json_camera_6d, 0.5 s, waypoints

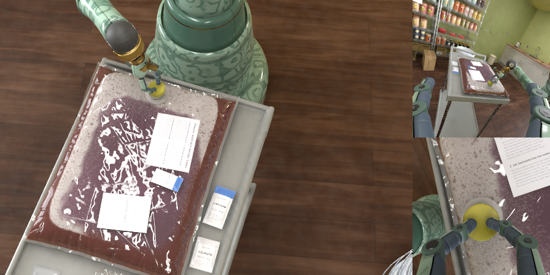R -116 -120 1372, 34 51 79, -45 82 -34, 8, tips 0 -10 96, 0 9 96. L 295 -483 1230, -58 78 -25, -79 -61 -9, 83, tips 0 50 96, 0 -49 97. Camera 2097, 0 -39 -92
{"right": {"position": [-0.116, -0.120, 1.372], "rotation": [0.828, 0.239, -0.508, -0.449, 0.825, -0.343], "gripper": 0.008, "thumb": [0.000, -0.010, 0.096], "index": [0.000, 0.009, 0.096]}, "left": {"position": [0.295, -0.483, 1.230], "rotation": [0.219, -0.146, -0.965, -0.788, -0.609, -0.086], "gripper": 0.083, "thumb": [0.000, 0.050, 0.096], "index": [0.000, -0.049, 0.097]}}

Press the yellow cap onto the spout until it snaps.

{"right": {"position": [-0.115, -0.116, 1.384], "rotation": [0.828, 0.241, -0.506, -0.450, 0.825, -0.343], "gripper": 0.000, "thumb": [0.000, 0.006, 0.087], "index": [0.000, -0.013, 0.083]}, "left": {"position": [0.296, -0.484, 1.231], "rotation": [0.218, -0.146, -0.965, -0.788, -0.609, -0.086], "gripper": 0.083, "thumb": [0.000, 0.050, 0.096], "index": [0.000, -0.049, 0.097]}}
